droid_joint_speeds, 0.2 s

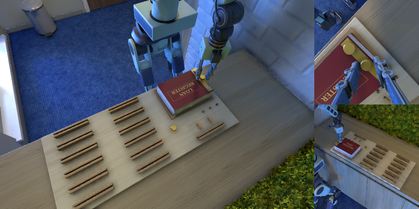R joints 11 19 9 126 -4 36 -150, 411 -17 113, 1 1 -100, 48 88 1, 33. Torso joints 390. Base. Camera 716 -445 687, -41 26 -87, 49 87 3

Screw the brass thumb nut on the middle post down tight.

[0.02, 0.02, 0.01, -0.02, -0.01, 0.02, -0.07, 0.76, 0.000, 0.000, 0.000, 0.00]
